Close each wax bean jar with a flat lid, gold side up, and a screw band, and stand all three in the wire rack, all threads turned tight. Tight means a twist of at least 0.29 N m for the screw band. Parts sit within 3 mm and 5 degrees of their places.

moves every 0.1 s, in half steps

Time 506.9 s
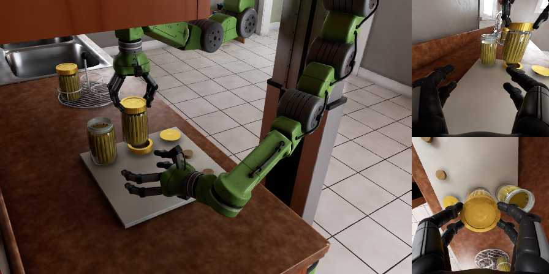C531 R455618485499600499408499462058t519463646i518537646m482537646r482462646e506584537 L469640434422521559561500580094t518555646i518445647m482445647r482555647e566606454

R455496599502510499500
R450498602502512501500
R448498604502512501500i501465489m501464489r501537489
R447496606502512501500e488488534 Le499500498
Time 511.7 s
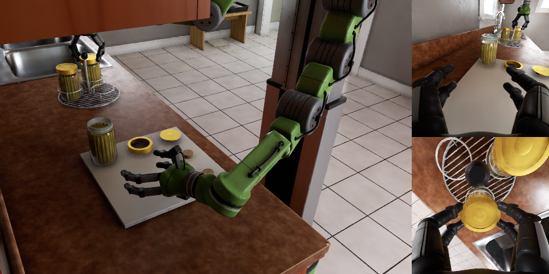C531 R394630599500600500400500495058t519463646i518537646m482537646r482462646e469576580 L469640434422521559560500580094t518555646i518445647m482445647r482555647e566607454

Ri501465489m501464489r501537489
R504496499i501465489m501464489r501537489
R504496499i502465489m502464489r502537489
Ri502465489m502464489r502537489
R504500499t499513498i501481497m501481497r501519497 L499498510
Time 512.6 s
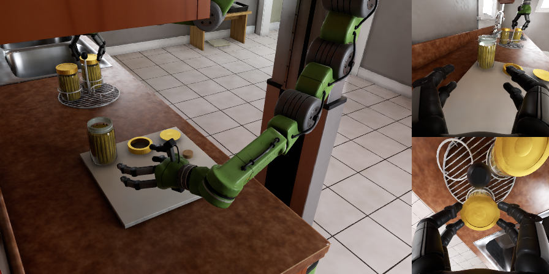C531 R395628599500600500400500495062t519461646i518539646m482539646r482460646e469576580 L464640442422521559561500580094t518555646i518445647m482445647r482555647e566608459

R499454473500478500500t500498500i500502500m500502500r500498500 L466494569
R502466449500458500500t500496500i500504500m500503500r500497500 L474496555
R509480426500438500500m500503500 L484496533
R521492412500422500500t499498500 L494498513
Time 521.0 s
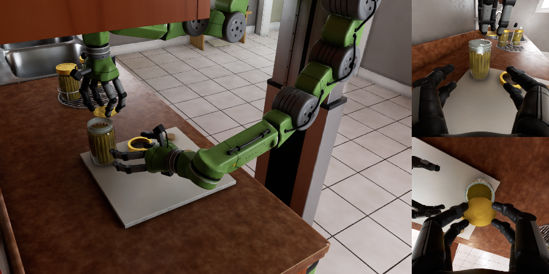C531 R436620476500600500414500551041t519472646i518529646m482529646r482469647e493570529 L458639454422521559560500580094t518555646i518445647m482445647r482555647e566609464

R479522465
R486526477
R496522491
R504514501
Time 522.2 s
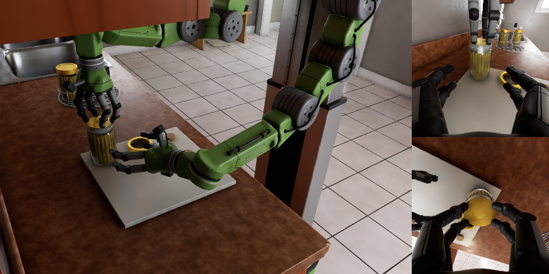C531 R434626472500600500414500551041t519472646i518529646m482529646r482469647e490573524 L458639454422521559560500580094t518555646i518445647m482445647r482555647e566609464

Rt500501500i500495499m500495499r500507499
R502498501500500500500t500489501i500509501m500508501r500494500
R502496501t500482501i500518501m500518501r500485500
R501492502t500480500i500520500m500520500r500482500
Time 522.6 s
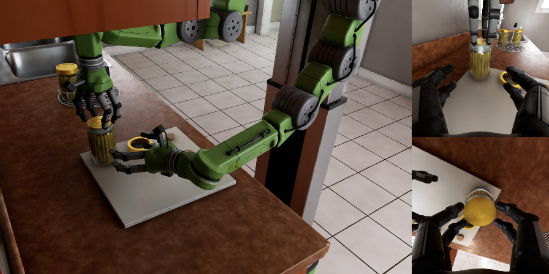C531 R434626472500600500414500551064t519459647i518539647m482539647r482461647e490574524 L458639454422521559560500580094t518555646i518445647m482445647r482555647e566609464

R501484502t500489500i500513500m500514500r500487500
R505476505m500505500
R514474523i500501500m500501500r500499500
R527482545
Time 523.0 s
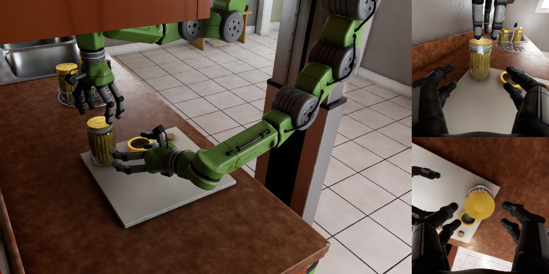C531 R435622474500600500414500551079t519452647i518548647m482548647r482452647e491572526 L458639454422521559560500580094t518555646i518445647m482445647r482555647e566609464

R540506563
R552536571500496500500
R565570558502486499500
R573590537502478499500
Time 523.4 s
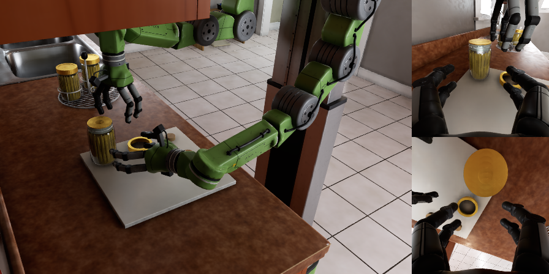C531 R446631487500600500411500546079t519452647i518547647m482547647r482452647e501579537 L458639454422521559561500580094t518555646i518445647m482445647r482555647e566609464

R574598517502474499500
R567590505501476498500
R548564501500482500500
R525534501500490500500
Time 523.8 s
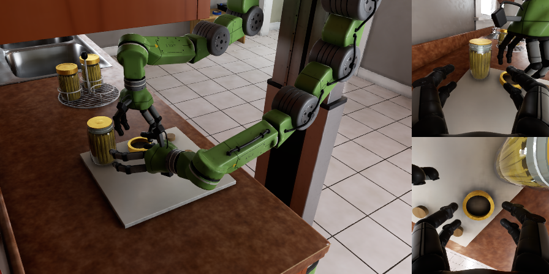C531 R458647488499600500405499532079t519452647i518547647m482547647r482452647e511589543 L458639454422521559560500580094t518555646i518445647m482445647r482555647e566609464

R510510501
R504502501
hold
hold
R502514501
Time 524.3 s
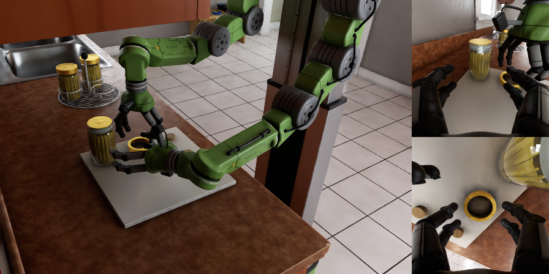C531 R458648487500600500405500531079t519452647i518547647m482547647r482452647e512590543 L458639454422521559560500580094t518555646i518445647m482445647r482555647e566609464

R502530499
R502538499
R502534501
R501522502
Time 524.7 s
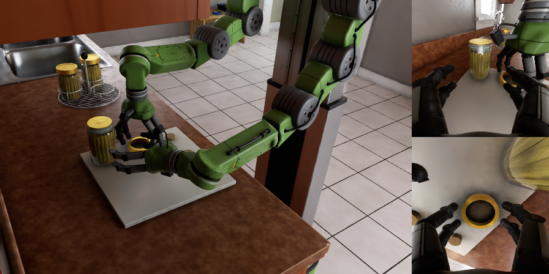C531 R458654487500600501405500531079t519452647i518547647m482547647r482452647e512593543 L458639454422521559560500580094t518555646i518445647m482445647r482555647e566609464

hold
R502498501
hold
Rt500503500i500498500m500497500r500503500
Rt500509500i500492500m500492500r500508500
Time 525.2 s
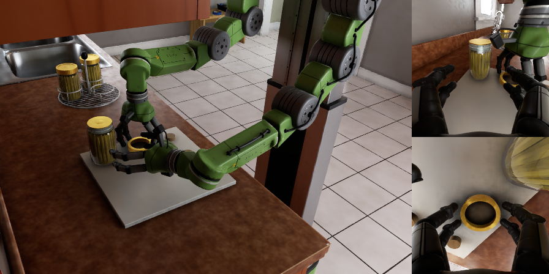C531 R458655487500600500405500531077t519453647i518547647m482546647r482454647e512593543 L458639454422521559560500580094t518555646i518445647m482445647r482555647e566609464

Rt500512500i500489500m500488500r500512500
Rt500510500i500488500m500488500r500512500
Rt500502500i500496500m500495500r500505500
Rt500512498i500482497m500481497r500518497
Rt500523494i500467491m500466491r500533491
Rt500529492i500460487m500459487r500540487
hold
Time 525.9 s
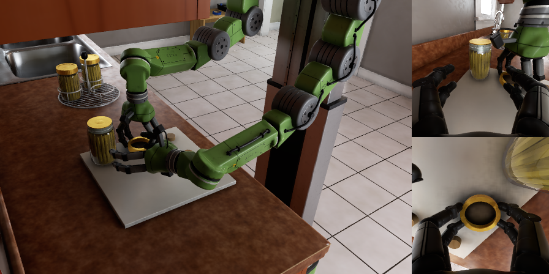C531 R458655487500600500405500531059t519463646i518538647m482538647r482462646e512593543 L458639454422521559560500580094t518555646i518445647m482445647r482555647e566609464

R502488501t499526493m500461487
R502474501i500463488m500462487r500538488
R500450500500502500500t499525493m500463488r500537488
R498428501500506500500i500464489r500536489
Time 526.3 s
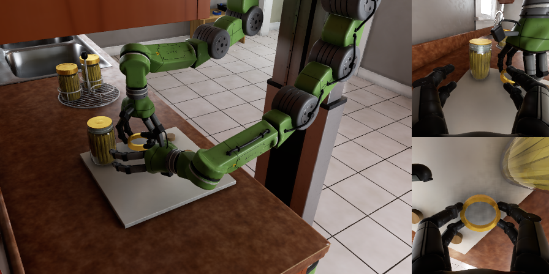C531 R458651487500600500405500532059t519463646i518538646m482538647r482462646e512591543 L458639454422521559560500580094t518555646i518445647m482445647r482555647e566609464

R492404498500510500500
R487390494500512500500e478456481
R477386487500514500500e469452470
R464398479500514500500
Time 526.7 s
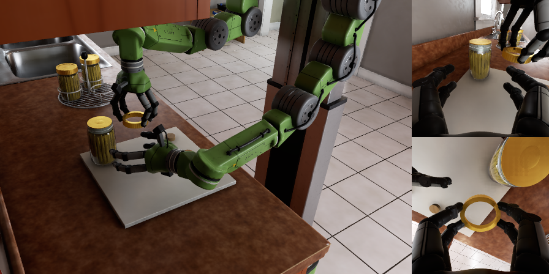C531 R455629486499600500408500539059t519463646i518538646m482538647r482462646e508583540 L458639454422521559560500580094t518555646i518445647m482445647r482555647e565608464

R445428466502514499500t499524494i500465489m500464489
R430460455502514499500e433450443
R421490450500514500500e431464443
R424508453499510502500e436482448
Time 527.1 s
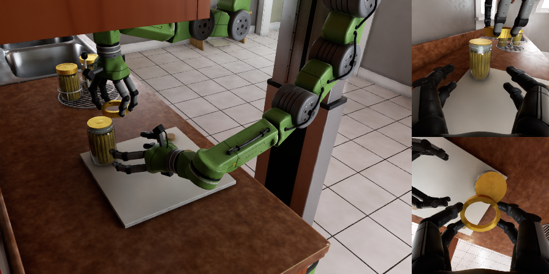C531 R442620477501600501412500548059t519463646i518538646m482538647r482462646e496573529 L458639454422521559560500580094t518555646i518445647m482445647r482555647e565608464

R447514468499506502500e454496464 Le500508500
R473508484497504503500e476500483
R493502496
hold
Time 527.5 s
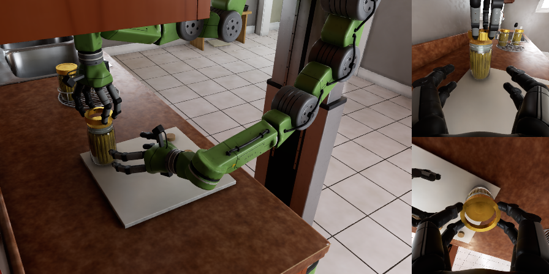C531 R434622472501600501414500551059t519463646i518538646m482538647r482462646e490572524 L458639454422521559560500580094t518555646i518445647m482445647r482555647e566609465

hold
hold
hold
hold
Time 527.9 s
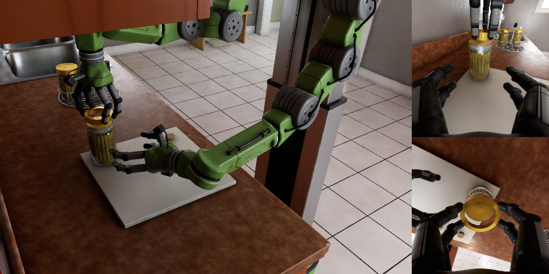C531 R434622472500600500414500551059t519463646i518538646m482538647r482462646e490572524 L458639454422521559560500580094t518555646i518445647m482445647r482555647e566609464

R502502499 L494500507
R502504499 L485502515
R502508499 L469506529
R502510501 L454512539
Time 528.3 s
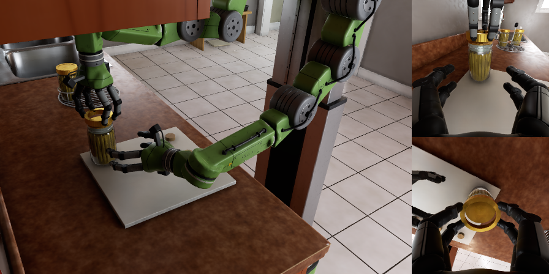C531 R434623472500600500414500551059t519463646i518538646m482538647r482462646e490572524 L454640457422521559561500580094t518555646i518445647m482445647r482555647e564608465

R501512502500506500500 L438516551
R499512502500514500500 L430518557
R501510502500524500500 L433516554
R503508503500534500500 L443514546
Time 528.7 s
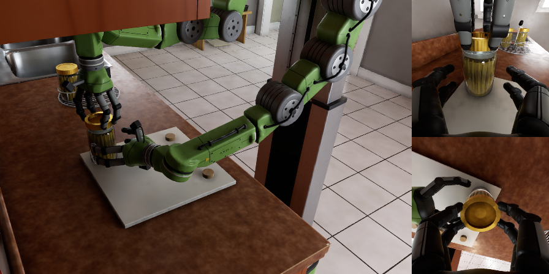C531 R434626471500600500419500559059t519463646i518538646m482538647r482462646e490574524 L441644467422521560561500579094t518555646i518445647m482445647r482555647e554606465

R503506503500540500500 L462508533
R501502502500540500500 L477504521
R503502503500526500500 L491500510
L499500504
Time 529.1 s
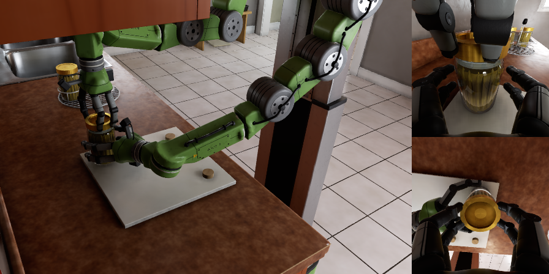C531 R434627472500600500436500577059t519463646i518538646m482538647r482462646e490576524 L435645472422521559561500580094t518555646i518445647m482445647r482555647e549604466

hold
hold
R501502502500524500500 Lt500494500i500505500m500506500r500494500
R501502502500552500500 Lt500488500i500510500m500511500r500489500
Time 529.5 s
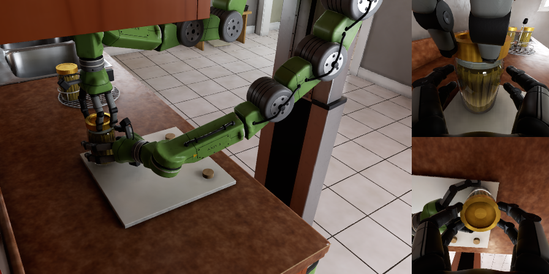C531 R434627472500600500441500581059t519463646i518537646m482538646r482462646e490576524 L435645472422521559560500580092t518554646i518445647m482446647r482554646e549604466

R501502502500586500500 Li500511500m500512500r500488500
R503502503500610500500 Lt500493500i500511500m500512500r500488500
R501502502500622500500 Lt500496500i500512500m500499500r500489500
R502502501500624500500 Lt500497500i500499500m500499500r500499500
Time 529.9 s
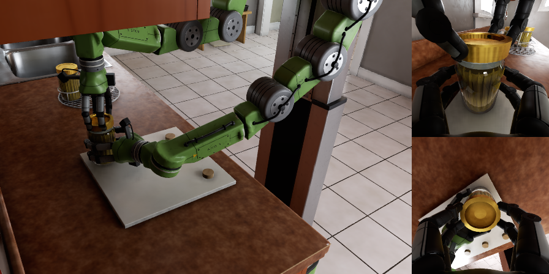C531 R434627472500600500508500600059t519463646i518538646m482538646r482462646e489580524 L434645472422521559560500580071t518543647i518456647m482454647r482543647e549604466

R504502501500624500500 Lt500495500
R504502501500624500500 Lt500496500i500508500m500509500r500492500
R502502501500624500500 Lt500486498i500528496m500527497r500475496
R502502501500624500500 Lt500476495i500543489m500542491r500461490
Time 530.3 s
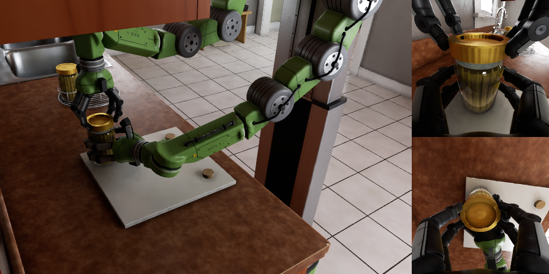C531 R434627472500600499582500557059t519463646i518538646m482538646r482463646e488585523 L435645472422521559560500580068t518540647i518456647m482454647r482541647e549604466

R501502502500624500500 Lt500473493i500545487m500544488r500458487
R501502502501624498500
R501502502501624498500e497506495 Li500543487
R502502501500624500500e497496497 Le499502498
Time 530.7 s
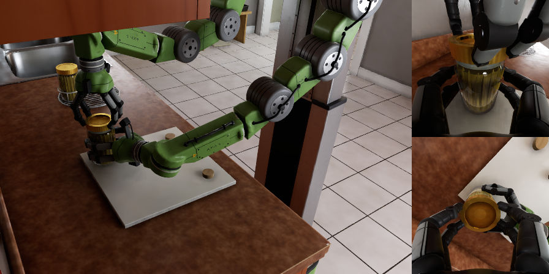C531 R434627472500600499596500473059t519463646i518538646m482538647r482463646e488588523 L434645472422521559560500580066t518539646i518457647m482456647r482540646e549604466

R504502501500624500500
R504502501500624500500
R502502501501624498500e495502496
R502502501501624498500 Le497496497
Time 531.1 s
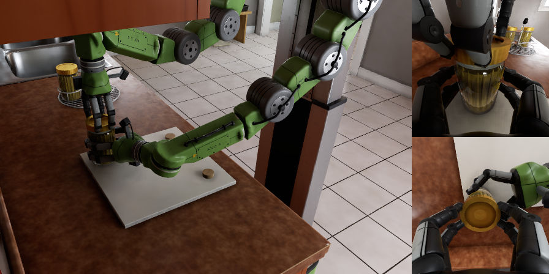C531 R434627472500600500540500408059t519463646i518538646m482538647r482463646e488589522 L434645472422521559561500580066t518539646i518457647m482456647r482540646e549604466

R501502502500624500500e499500498
R501502502500624500500e498496499 Le500504500
R501502502500624500500
R501502502500624500500e497504497
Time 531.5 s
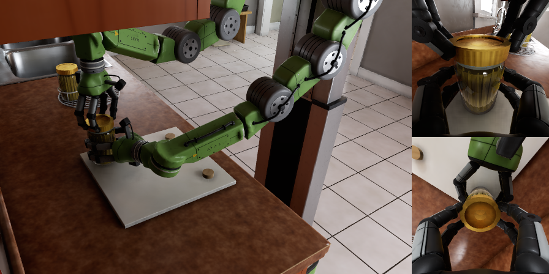C531 R434628472500600500455500411059t519463646i518538646m482538646r482463646e488589522 L434645472422521559561500580066t518539646i518457647m482456647r482540646e549604466

R501502502500624500500e499502498
R501502502500620500500
R501502502500600500500
R501500502500572500500
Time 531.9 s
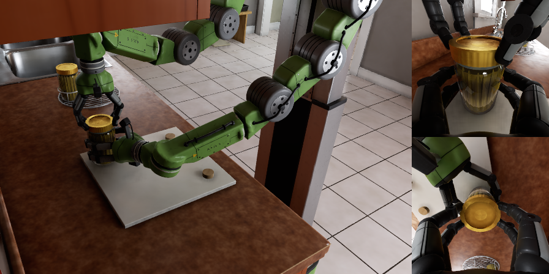C531 R434628472500600500404500472059t519463646i518537646m482538646r482462646e487590522 L434645472422521559561500580066t518539646i518457647m482455647r482540646e549604466

R501500502500540500500
hold
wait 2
Rt500513498i501481497m501481497r501519497
R501498502t500499500i500499500m500499500r500501500
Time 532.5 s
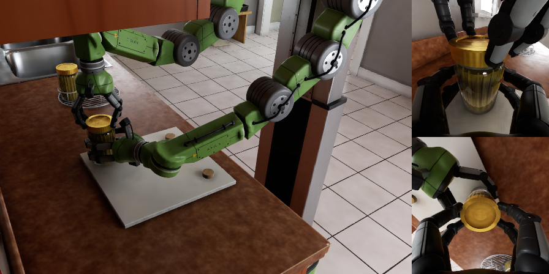C531 R434628472500600500401500490059t519462646i518538646m482538647r482462647e487591522 L434645472422521559561500580066t518539646i518457647m482456647r482540646e549604466

R501498502500496500500i500501500m500501500r500499500
R501498502500488500500t500499500i500502500m500502500r500499500
R504498501500472500500t500499500i500502500m500502500r500499500
R504498501500450500500t500498500i500502500m500502500r500499500
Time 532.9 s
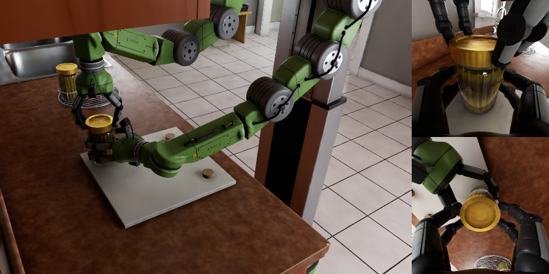C531 R434628472500600501403500476065t519459646i518541647m482540647r482459647e487590522 L434645472422521559560500580066t518539646i518457647m482456647r482541646e549604466

R504498501499422502500t499495500i500506500m500506500r500495500
R501498502500400500500i500505500r500495500
R502498501500390500500m500504500r500496500
R502498501500388500500t500499500i500501500m500501500r500499500e501478502 Le497500497
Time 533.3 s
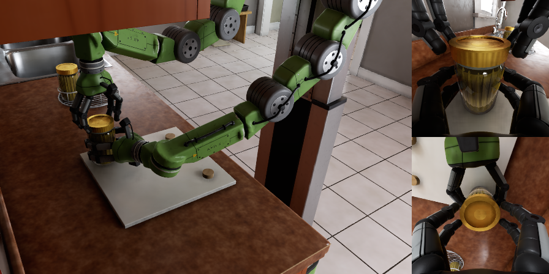C531 R434628472500600500441500419074t518455646i518545647m482545647r482455647e488588522 L434645472422521559560500580066t518539646i518457647m482456647r482541646e549604466

R504498501498386499500
R504496501500386500500
R503498503500386500500
R504498501500388500500
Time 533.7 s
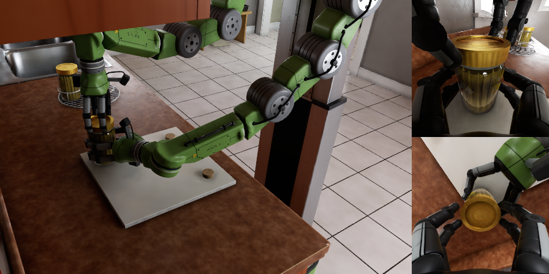C531 R434628472500600500519500402074t518455646i518545647m482545647r482455647e489584523 L434645472422521559560500580066t518539646i518457647m482456647r482541646e549604466

R502498501500388500500
R502498501500388500500
R502498501500386500500
R504498501499390502500
